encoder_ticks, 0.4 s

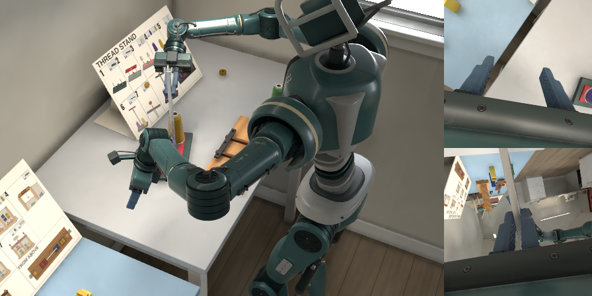R joints 80 11 -82 56 -37 76 97, 492 90 272, -44 79 -43, -88 -48 1, 9. L joints 11 104 -22 128 -105 65 71, 368 426 203, 30 17 -94, 51 -86 0, 67. Torso joints 479. Base. Camera -412 1210 1404, 39 -61 -69, -84 -55 1
2964,2176,1114,2686,1625,2914,3150,9,2171,3236,1795,3506,852,2784,2858,67,479,0,0,2048

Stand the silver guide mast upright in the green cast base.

2947,2188,1116,2705,1623,2889,3145,0,2171,3237,1795,3506,852,2784,2858,67,479,0,0,2048
